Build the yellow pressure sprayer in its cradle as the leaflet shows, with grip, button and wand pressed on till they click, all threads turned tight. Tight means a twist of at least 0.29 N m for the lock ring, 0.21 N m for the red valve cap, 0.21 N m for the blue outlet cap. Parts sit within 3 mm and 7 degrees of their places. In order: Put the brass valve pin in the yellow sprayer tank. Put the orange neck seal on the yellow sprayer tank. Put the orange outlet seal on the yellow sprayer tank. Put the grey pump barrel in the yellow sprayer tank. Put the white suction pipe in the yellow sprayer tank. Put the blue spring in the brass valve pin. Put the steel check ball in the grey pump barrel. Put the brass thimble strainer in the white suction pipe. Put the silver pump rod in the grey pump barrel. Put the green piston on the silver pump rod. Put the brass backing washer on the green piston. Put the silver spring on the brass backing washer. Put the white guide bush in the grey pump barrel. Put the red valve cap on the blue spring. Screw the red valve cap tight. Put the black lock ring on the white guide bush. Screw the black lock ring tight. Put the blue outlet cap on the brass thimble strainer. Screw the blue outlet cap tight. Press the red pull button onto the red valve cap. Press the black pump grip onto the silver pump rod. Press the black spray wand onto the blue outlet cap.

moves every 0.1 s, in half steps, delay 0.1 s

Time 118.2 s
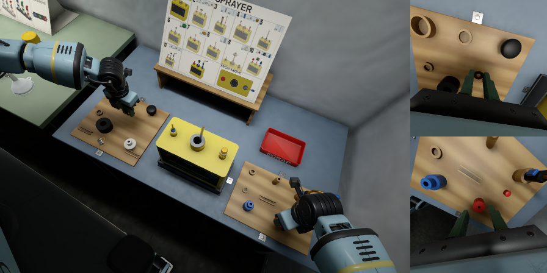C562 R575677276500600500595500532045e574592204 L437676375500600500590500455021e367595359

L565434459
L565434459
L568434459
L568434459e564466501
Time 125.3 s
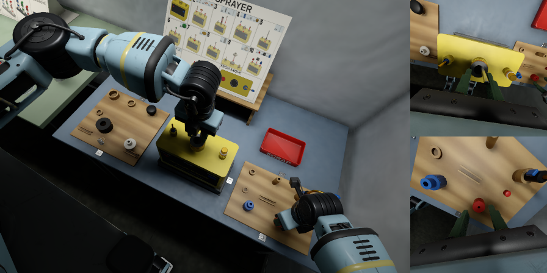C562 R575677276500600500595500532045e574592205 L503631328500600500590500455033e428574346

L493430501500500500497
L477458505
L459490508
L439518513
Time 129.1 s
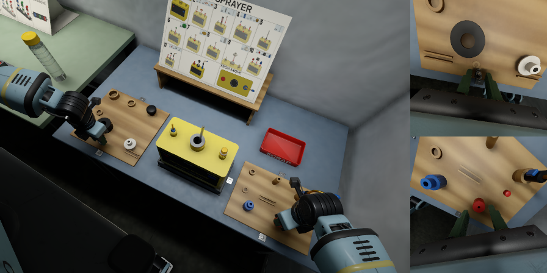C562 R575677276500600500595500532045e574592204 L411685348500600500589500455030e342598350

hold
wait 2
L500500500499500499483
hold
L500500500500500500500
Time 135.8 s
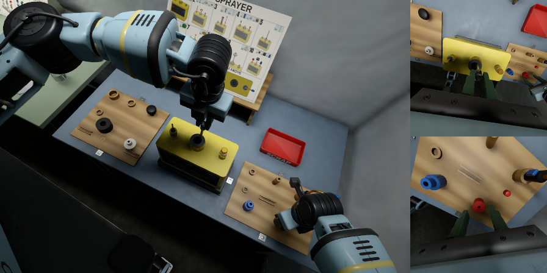C562 R575677276500600500595500532045e574592204 L507620330500600500590499456016e431569342

L482520492
L482534492
L487546495
L494556497
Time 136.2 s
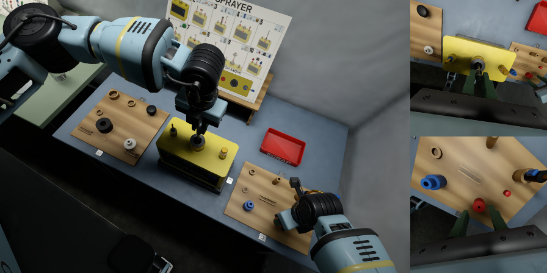C562 R575677276500600501595500532045e574592204 L504626328501600500590499456016e429571345

L499558499
L499550499
L500534500
L500518500
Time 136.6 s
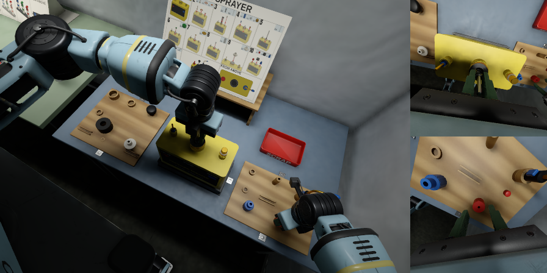C562 R575677276500600500595500532045e574592204 L503637328500600500590499456016e429577346

hold
hold
hold
L500500500500500500512
hold
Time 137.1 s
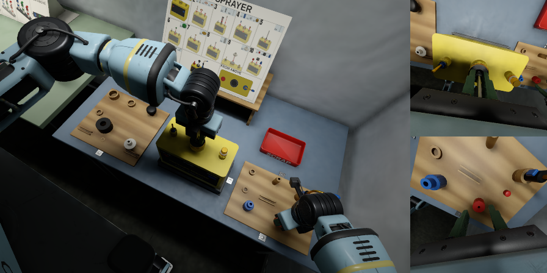C562 R575677276500600501595500532045e574592204 L504639328501600500590499456016e429578346

hold
hold
hold
hold
L500482500
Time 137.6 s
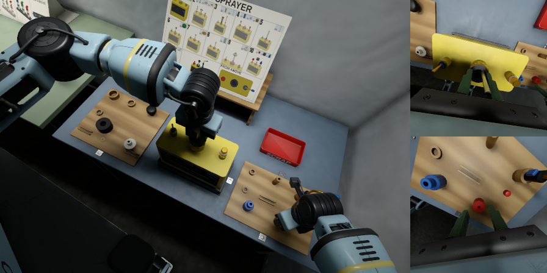C562 R575677276500600500595500532045e574592204 L504639328501600500590499456028e429578346

L500460500
L501432501
L499418501
L496418501
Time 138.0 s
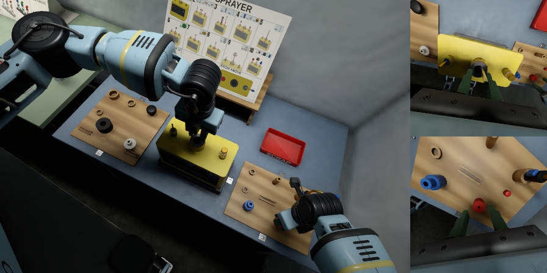C562 R575677276500600500595500532045e574592204 L504631328501600500590499456028e428574346

L489434502500500500505
L471466507
L453498514
L431528520e438504536
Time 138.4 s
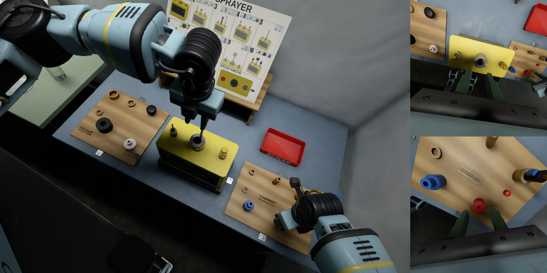C562 R575677276500600501595500532045e574592204 L501617329501600500590499456033e425568346

L414544525
L407548526
L404550526500500503500
L406550524
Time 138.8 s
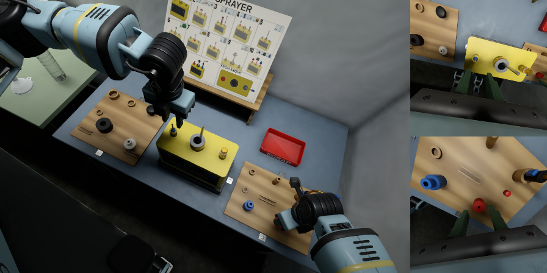C562 R575677276500600500595500532045e574592204 L483625334501600500590499456033e409570355

L406550524
L407550526e406522516
L407552526e408522509
L413560523
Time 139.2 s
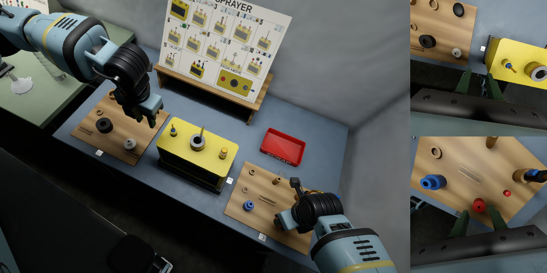C562 R575677276500600501595500532045e574592204 L463636340500600500590500456033e389576360

L421568521
L437572517
L451572515
L466572510500502500500
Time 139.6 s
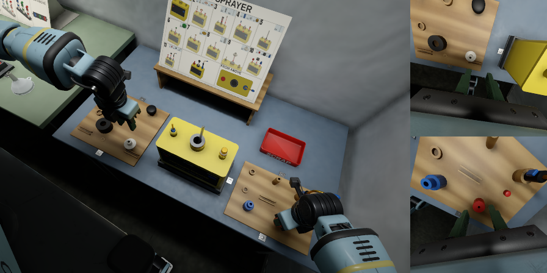C562 R575677276500600501595500532045e574592204 L446650344500600500590500456033e372584360

L474572507e480530496
L483574505e493528498
L490572504
L496560501
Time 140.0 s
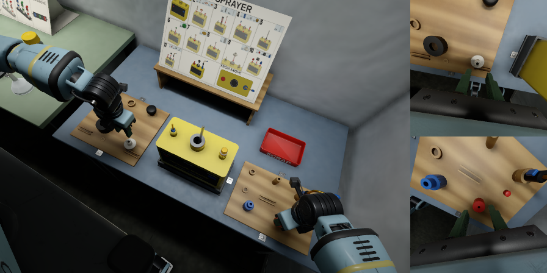C562 R575677276500600501595500532045e574592204 L440666346500600500589500455033e367591359

L500540500
L500522500
hold
L500500500
